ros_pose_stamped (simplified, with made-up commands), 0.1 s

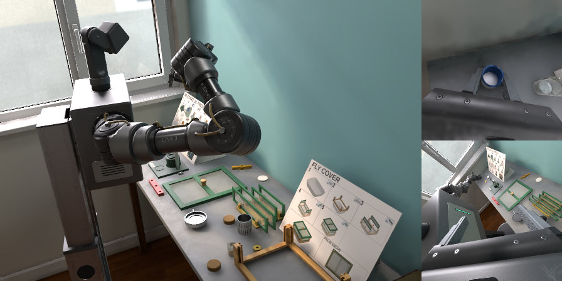R 322 -100 616, -4 79 -61, 91 -23 -35, 110. L 155 960 27, 23 67 -71, 95 -33 0, 41. Base. Camera 100 -1361 1002, 20 89 -41, 97 -25 -7
right_pose: {position: {x: 0.3224, y: -0.0996, z: 0.6160}, orientation: {x: -0.750, y: -0.490, z: -0.224, w: 0.383}}
right_gripper: {position: 0.1100}
left_pose: {position: {x: 0.1548, y: 0.9597, z: 0.0274}, orientation: {x: -0.752, y: -0.536, z: -0.311, w: 0.222}}
left_gripper: {position: 0.0408}
base: {forward: 0.0000, left: 0.0000, turn_left: 0.000}

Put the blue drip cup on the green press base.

right_pose: {position: {x: 0.3223, y: -0.0999, z: 0.6160}, orientation: {x: -0.750, y: -0.490, z: -0.224, w: 0.383}}
left_pose: {position: {x: 0.1557, y: 0.9531, z: 0.0506}, orientation: {x: -0.758, y: -0.527, z: -0.316, w: 0.217}}
left_gripper: {position: 0.0375}
base: {forward: 0.0001, left: 0.0000, turn_left: 0.000}
